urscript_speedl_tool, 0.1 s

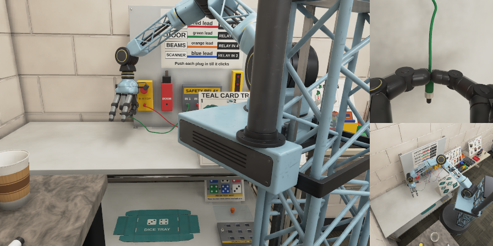R -260 358 1221, 2 99 -16, -29 -15 -95, 0, tips 0 -14 158, 30 108 169, 0 8 160, -30 108 170. Camera 474, 0 30 95, 100 -1 0

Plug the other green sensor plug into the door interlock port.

speedl(in_tool([0.102, 0.036, -0.196, -0.34, -0.25, 0.76]), a=5)
rq_move(254)
set_thumb([0.000, 0.011, -0.004])
set_index([0.000, -0.015, 0.006])
set_middle([0.000, -0.010, -0.005])
set_ring([0.000, 0.000, 0.000])
